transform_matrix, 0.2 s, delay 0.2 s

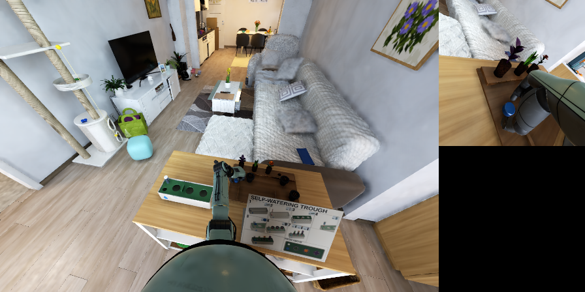R 710 -121 36, 2 -4 -100, 43 -90 4, 28, tips 20 23 148, 20 89 150, 8 52 89, -14 49 80. Base. Camera 138 0 930, 71 0 -70, 0 -100 0
matrix: 0.903 0.429 0.017 0.710 0.429 -0.903 -0.039 -0.121 -0.001 0.042 -0.999 0.036; gripper: 0.028; thumb: 0.020 0.023 0.148; index: 0.020 0.089 0.150; middle: 0.008 0.052 0.089; ring: -0.014 0.049 0.080
base: 0.000 0.000 0.000

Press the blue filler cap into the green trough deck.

matrix: 0.903 0.428 0.017 0.711 0.429 -0.903 -0.039 -0.120 -0.001 0.042 -0.999 0.037; gripper: 0.020; thumb: 0.020 0.028 0.148; index: 0.020 0.083 0.150
